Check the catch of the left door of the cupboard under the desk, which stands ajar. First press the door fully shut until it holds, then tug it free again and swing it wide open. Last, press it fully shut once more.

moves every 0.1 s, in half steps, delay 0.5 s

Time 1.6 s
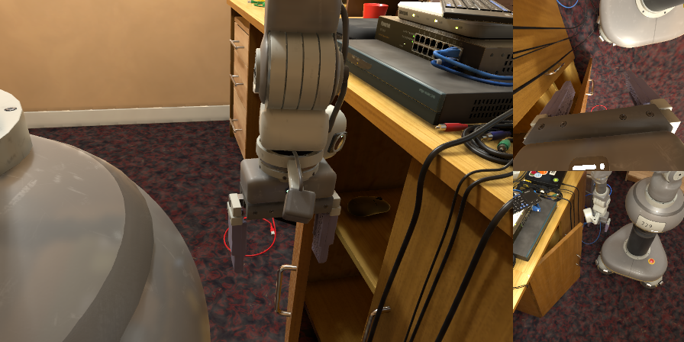C530 R511583341500600500402500481094e505442356

hold
R496504501502504499500
R489510503505512497491
R477524508509526492500
R467536513514542488485
R465550525520556483500
R473558540525566478494
R486562554528572477500
R496564563528574475494
R500564571528576475500
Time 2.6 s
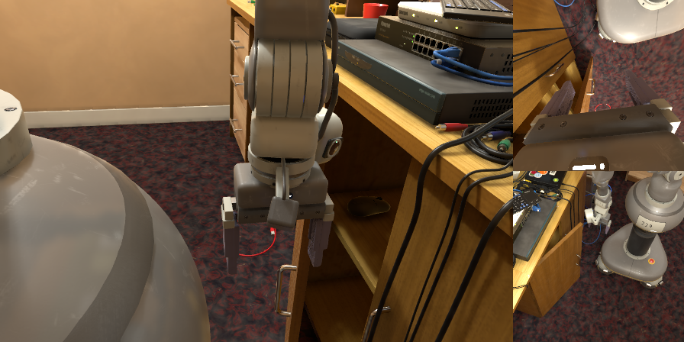C530 R509586342502600503401503490090e502444359

R501564571528576477494
R501562571528576477500
R501562571528574477495
R500562571528574477500
R500564569528576477494
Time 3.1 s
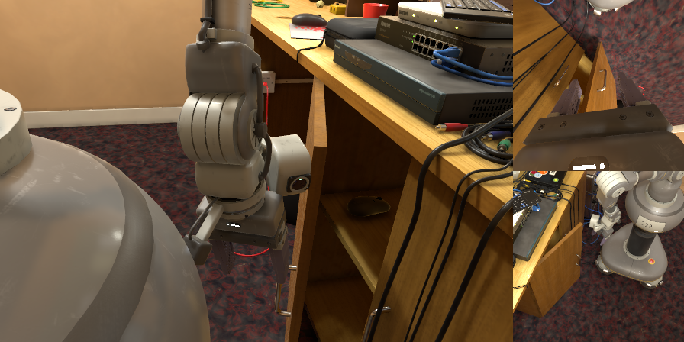C530 R505598352522596515409514539068e491461372

R501564567528576477500
R503564566528576477500e431582508
R513562554525570480500e456580499
R530562538519564485500e495576490
R549556519514554489500
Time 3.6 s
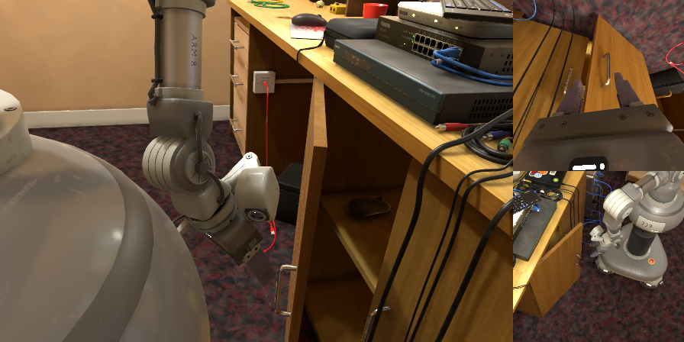C530 R506612366546587515446514583051e477477379

R560546503508540494497
R559534493502528499500
R549526490500518500500
R533516493500512500500
hold
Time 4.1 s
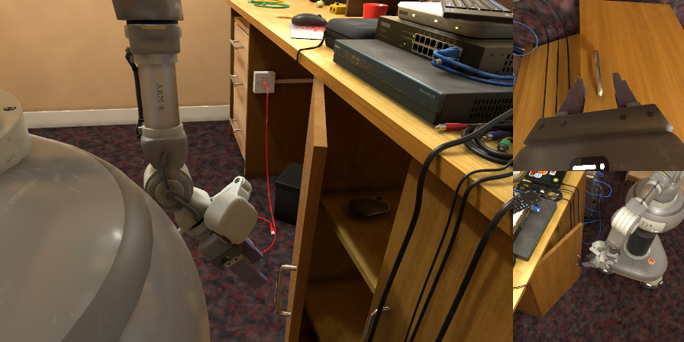C530 R509625378563578501496502600051e466494381

R506502500
hold
hold
hold
hold
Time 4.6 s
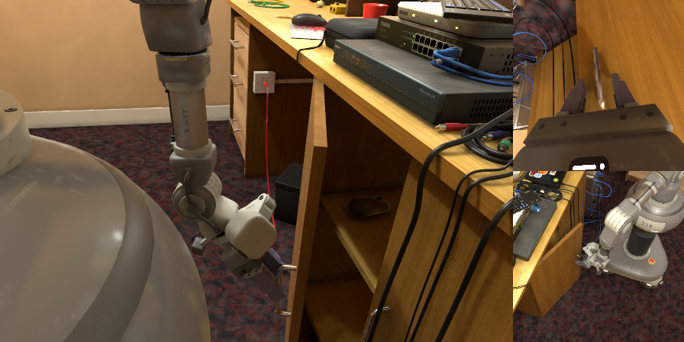C530 R519632377564577490515500599048e474503377

hold
R509500498
R520502498500498500500
R535502496500492500500
R542500494500488500500
R546498493500486500500
R548498494500484500500
R547500495500484500500
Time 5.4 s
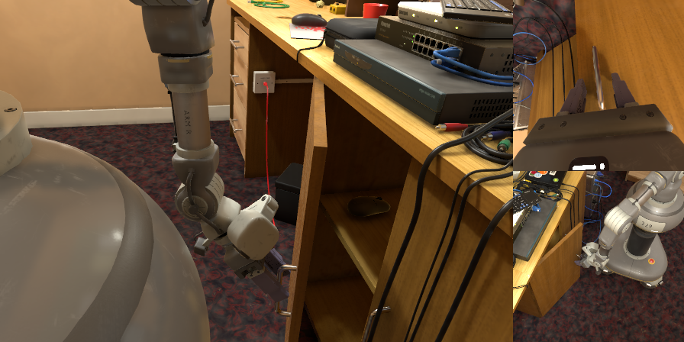C530 R521632377564576490515500599048e475503376

R549500498500484500500
R547500497500484500500
R548498500500484500500
R546498499500484500500
R548498502500484500500
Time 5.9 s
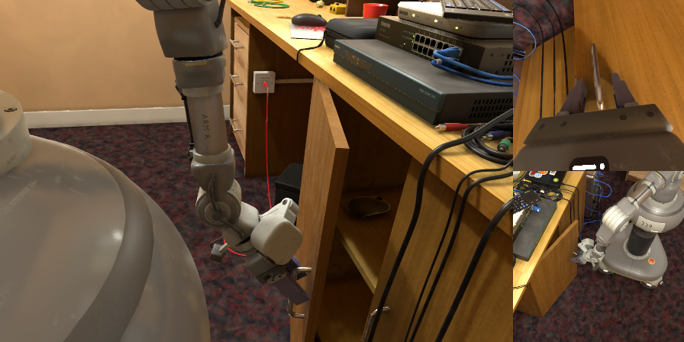C530 R530632376564577497505500600048e478504375

R548498502502484501500
R547500504502486501500
R549498504500486500500
R549500504501486498500
R543498504501486498500
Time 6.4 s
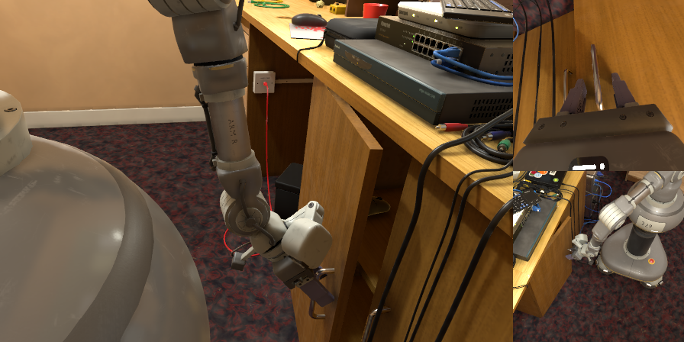C530 R540632376564577504494500600048e484505373

R535500502500490500500
R522498503500494500500
hold
hold
R508500502
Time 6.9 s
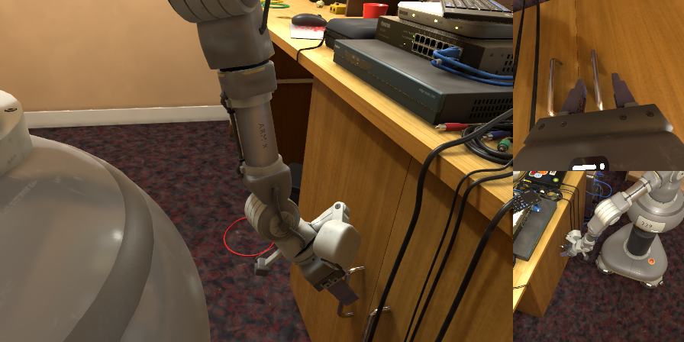C530 R549632376563577510484500599048e489506370

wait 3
R502500501501498498495
R498500499501498498490
R492500498
R488500498
R488500498500500500500
hold
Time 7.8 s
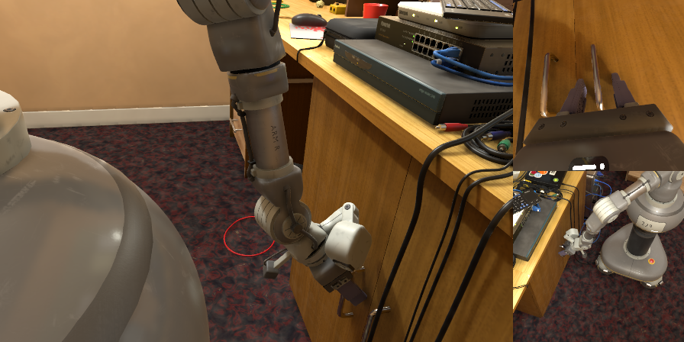C530 R552632377563577512481500598048e492506369

hold
hold
hold
hold
hold
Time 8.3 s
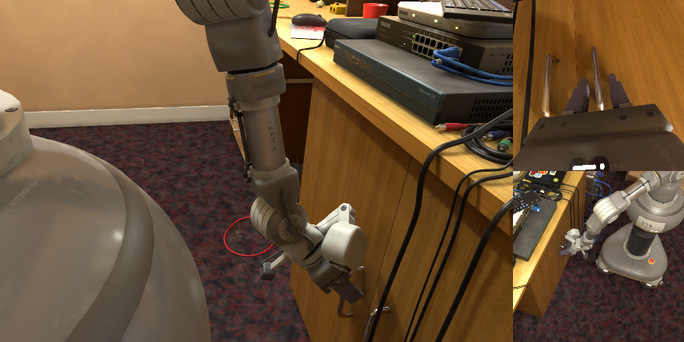C530 R550632376563576513480500598038e492506369

R500500500500500500462
hold
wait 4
R494500500500502500500
R486500498500504500500
R470500497500510500500
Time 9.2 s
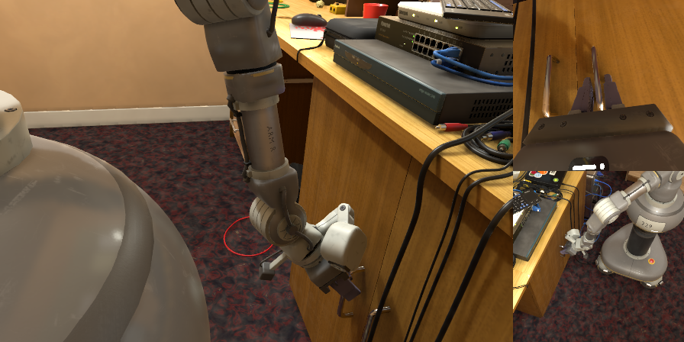C530 R550632376563577513480500598015e492506369

R447500495500516500500
R418500496500524500500
R398500499500532500500
R382500504502538501500e429490529
R373500512502542501500
R373500518501540502500
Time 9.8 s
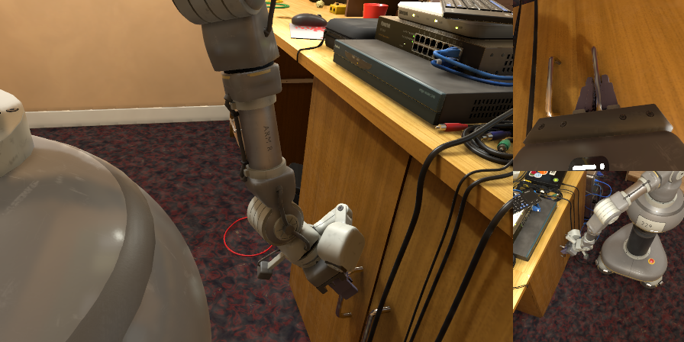C530 R547632376564576510485500599014e489506371

R380500524501538502500
R401500524501532502500
R427500520499524502500
R457500512499514502500
R478500504
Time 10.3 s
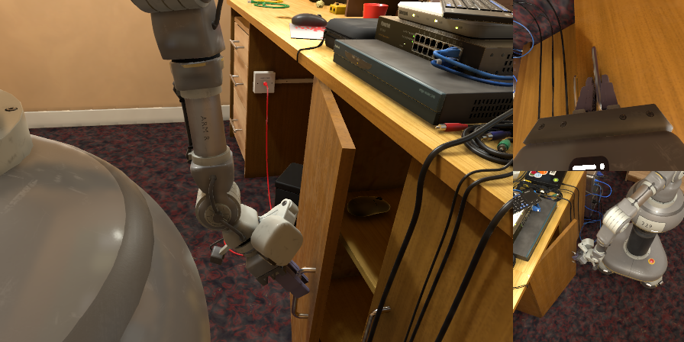C530 R526632376565576494509500600014e476505376

hold
hold
hold
R500500500
hold
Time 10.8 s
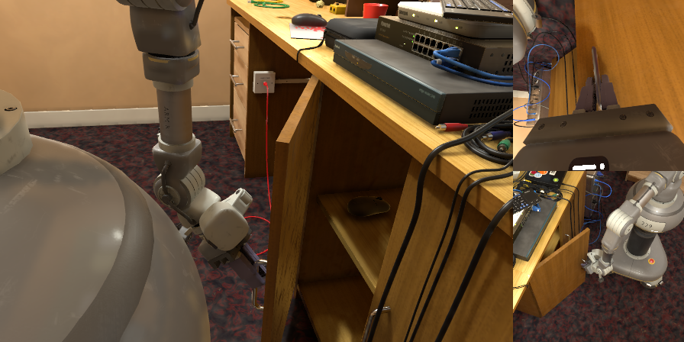C530 R509632380562577482528500596014e472504377

hold
hold
R500500500500500500523
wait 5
R498494499
R492486500
R480468504501500498504
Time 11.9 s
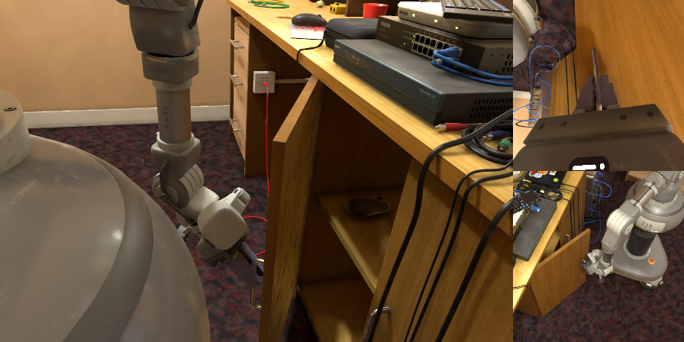C530 R508633381561577482528500596025e471504377

R464444508
R456418516500496500506
R456396520499484504500
R466382523498470506500
R482372524495454509500
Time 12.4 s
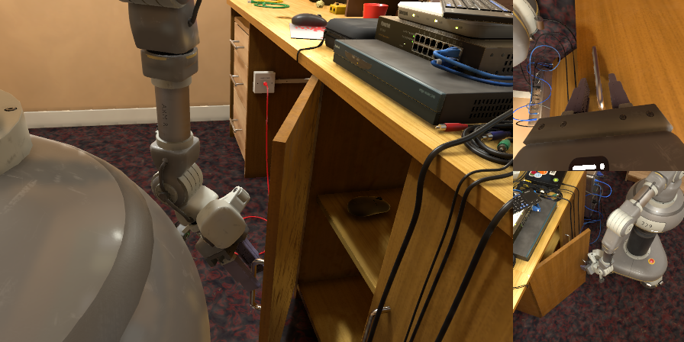C530 R507631381561577482528500596037e471504377

R493368523495444511503
R501366523495436511500
R501366523495434511500e501350475
R502366521494434513500e518352462
R502366521494434513500e532352449
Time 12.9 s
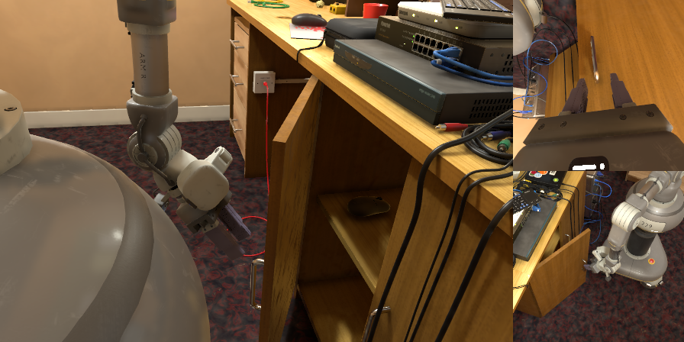C530 R499610385562578491514501599043e464480382

R500366521494434513500e536354436
R500366521495432511504
R500366521497432511500
R502368520497432511506
R511374514496432513500
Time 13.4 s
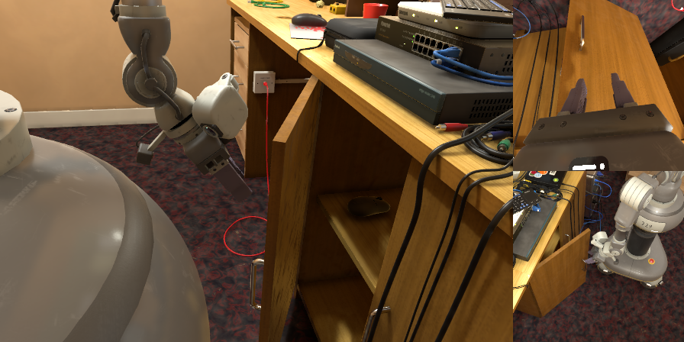C530 R499585389554583513472504596046e464455379

R527390500495432511503
R559422476496434507500
R583460460499440504500
R590504456501452502500
R579536467504464501500
